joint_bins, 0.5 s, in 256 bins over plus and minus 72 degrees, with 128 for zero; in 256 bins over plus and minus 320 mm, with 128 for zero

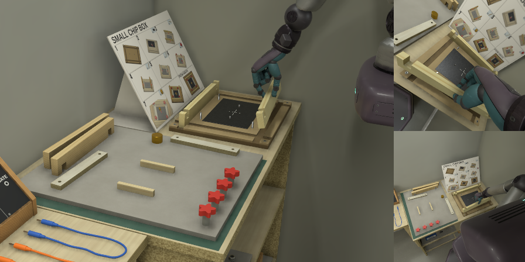R joints 65 48 29 113 -26 9 -26, 405 -227 104, -25 -2 -97, 97 7 -25, 5, tips 15 32 124, 16 60 125, 7 45 63, -10 43 56, -22 42 51. Torso joints 844. Base. Camera 134 1229 630, 29 -87 -41, -94 -34 4

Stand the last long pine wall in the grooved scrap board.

125 133 123 126 127 123 129 0 128 128 128 128 128 128 128 128 128 128 128 128 128 128 128 128 128 128 128
